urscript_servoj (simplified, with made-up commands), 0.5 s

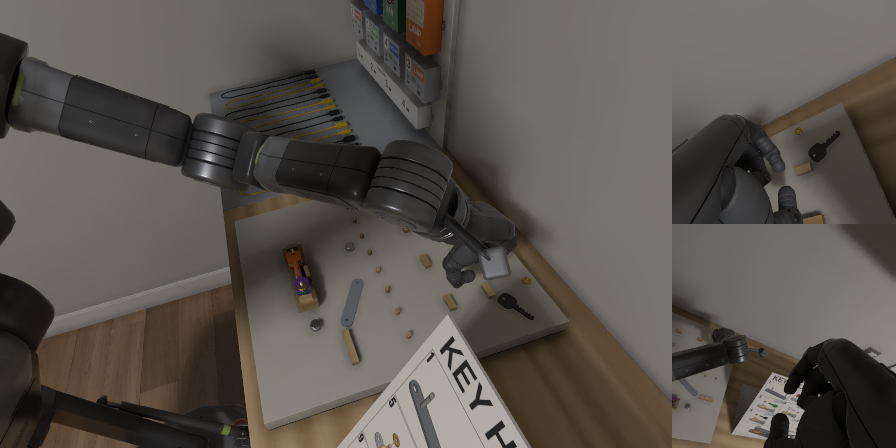R joints 134 7 -68 91 -82 113 -93, 300 45 562, 0 0 -100, 100 0 0, 11, tips 18 29 106, 17 65 108, 6 44 74, -10 40 66, -21 39 60. L joints 52 11 -47 72 9 -89 64, 611 130 82, -1 0 -100, -88 -47 1, 6, tips 18 -32 106, 18 -62 108, 7 -43 74, -10 -40 66, -21 -39 60. Torso joints 377. Base. Camera 472 -204 533, -8 71 -70, 99 -1 -12
right: servoj([2.3458, 0.1249, -1.1788, 1.5939, -1.4230, 1.9759, -1.6184])
right: rq_move(226)
right: set_thumb([0.018, 0.029, 0.106])
right: set_index([0.017, 0.065, 0.108])
right: set_middle([0.006, 0.044, 0.074])
right: set_ring([-0.010, 0.040, 0.066])
right: set_little([-0.021, 0.039, 0.060])
left: servoj([0.9110, 0.1990, -0.8176, 1.2575, 0.1632, -1.5513, 1.1153])
left: rq_move(238)
left: set_thumb([0.018, -0.032, 0.106])
left: set_index([0.018, -0.062, 0.108])
left: set_middle([0.007, -0.043, 0.074])
left: set_ring([-0.010, -0.040, 0.066])
left: set_little([-0.021, -0.039, 0.060])
set_torso([0.377])
set_base([0.000, 0.000, 0.0000])

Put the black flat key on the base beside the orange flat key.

right: servoj([2.3468, 0.1246, -1.1774, 1.5953, -1.4214, 1.9762, -1.6162])
right: rq_move(225)
right: set_thumb([0.018, 0.028, 0.106])
right: set_middle([0.006, 0.044, 0.075])
right: set_ring([-0.010, 0.041, 0.066])
right: set_little([-0.020, 0.039, 0.060])
left: servoj([1.0195, 0.0129, -0.8150, 0.7793, 0.0618, -1.3852, 1.2554])
left: set_thumb([0.018, -0.031, 0.106])
left: set_middle([0.007, -0.044, 0.075])
left: set_ring([-0.010, -0.040, 0.065])
set_base([0.000, 0.000, -0.0001])
